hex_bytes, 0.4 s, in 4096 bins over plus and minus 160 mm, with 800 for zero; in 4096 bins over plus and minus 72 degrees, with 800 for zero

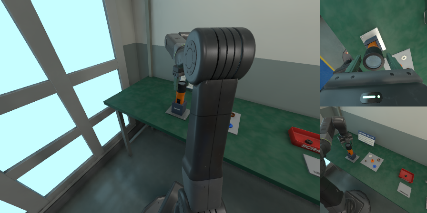R 121 319 615, 0 100 0, 80 0 60, 76. Base. Camera 512, 0 60 80, 100 0 0

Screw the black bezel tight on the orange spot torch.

7F180166A8007FE7FA00B800800800
